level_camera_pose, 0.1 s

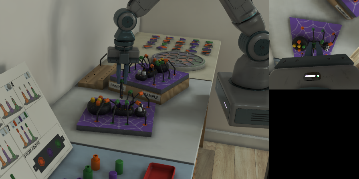R -23 490 1340, -1 100 0, 99 1 11, 12. Base. Camera 1419, 2 36 93, 100 -5 0
R494622585499600500599501511012 B500500500

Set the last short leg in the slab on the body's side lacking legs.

R494625585499600500599501511000
